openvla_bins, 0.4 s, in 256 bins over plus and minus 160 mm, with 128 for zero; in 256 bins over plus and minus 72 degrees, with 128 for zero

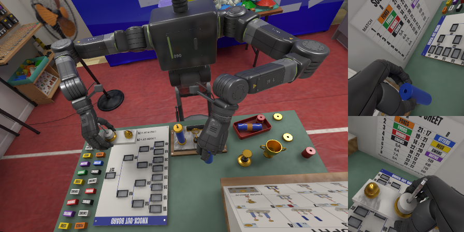R -250 86 655, 46 52 72, 0 81 -58, 50, tips 15 14 124, 20 79 125, 4 79 125, -12 79 122, -28 78 109. L 115 111 557, 18 58 80, 54 -73 42, 26, tips 16 -25 124, 24 -66 126, 5 -66 125, -10 -43 56, -22 -42 50. Base. Camera 1641, -18 -58 -80

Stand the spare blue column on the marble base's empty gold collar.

128 128 128 128 128 128 93 128 128 128 128 128 128 128 128 128 128 128 128 128 128 128 141 64 117 130 137 141 28 128 128 128 128 128 128 128 128 128 128 128 128 128 128 128 128 128 128
